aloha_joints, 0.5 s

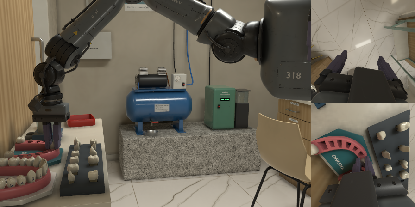R joints -21 128 -43 90 -21 35 -99, 290 -713 49, 0 0 -100, -41 91 0, 15. L joints 158 13 -114 118 -48 55 -158, 321 12 320, 0 0 -100, 0 -100 0, 94. Torso joints 548. Base. Camera 1015 -56 333, -90 -40 -17, -41 91 0
[2.754, 0.228, -1.991, 2.054, -0.840, 0.955, -2.764, 1.00, -0.369, 2.229, -0.743, 1.567, -0.369, 0.609, -1.720, 0.16, 0.548, 0.000, 0.000, 0.000]

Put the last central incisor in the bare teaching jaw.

[2.754, 0.228, -1.991, 2.053, -0.840, 0.955, -2.764, 1.00, -0.362, 2.235, -0.747, 1.570, -0.370, 0.614, -1.720, 0.32, 0.548, 0.000, 0.000, 0.000]
